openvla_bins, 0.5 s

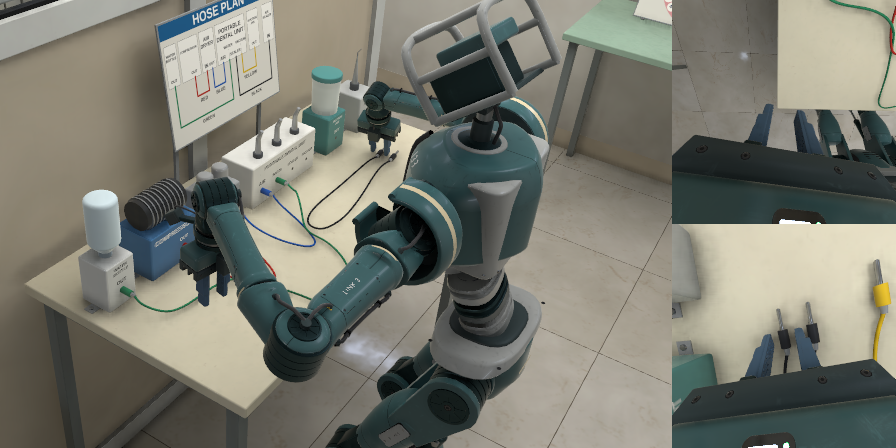R 125 -213 2328, 8 59 80, 90 30 -31, 31. L -217 122 1452, -11 79 60, 69 -38 62, 31. Base. Camera 1977, 8 -81 -57

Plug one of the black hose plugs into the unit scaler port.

128 134 132 128 128 128 71 128 128 128 128 128 128 71 128 128 128
